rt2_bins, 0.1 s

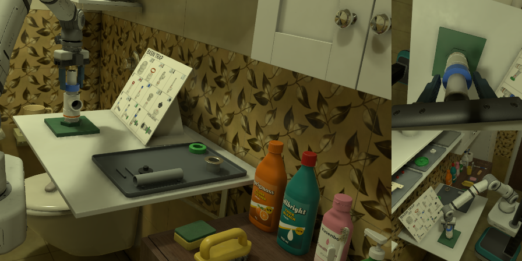R 339 563 156, 0 0 -100, 88 48 0, 61. Base. Camera 159 -966 525, 38 87 -31, 93 -37 9

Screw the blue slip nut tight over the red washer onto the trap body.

0 128 128 128 128 128 171 114 128 128 128
